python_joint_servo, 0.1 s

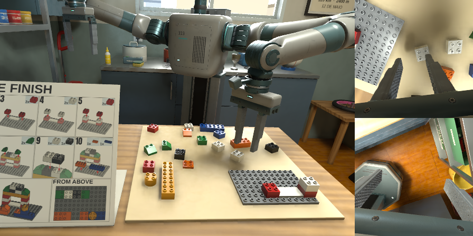R joints 126 63 -106 117 -68 98 -127, 484 -359 271, 0 0 -100, 0 -100 0, 128. L joints 107 59 -116 106 -85 77 19, 571 382 75, 0 0 -100, -43 -90 -1, 47. Torso joints 634. Base. Camera 1198 438 399, -83 -39 -39, -44 90 5
right.servo_j([2.208, 1.094, -1.852, 2.034, -1.188, 1.703, -2.217])
right.gripper.move(0.128)
left.servo_j([1.875, 1.022, -2.028, 1.855, -1.480, 1.340, 0.340])
left.gripper.move(0.047)
torso.move(0.634)
base.move(0.000, 0.000, 0.000)

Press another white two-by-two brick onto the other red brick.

right.servo_j([2.207, 1.095, -1.853, 2.036, -1.189, 1.701, -2.217])
left.servo_j([1.853, 1.005, -2.041, 1.892, -1.498, 1.302, 0.455])
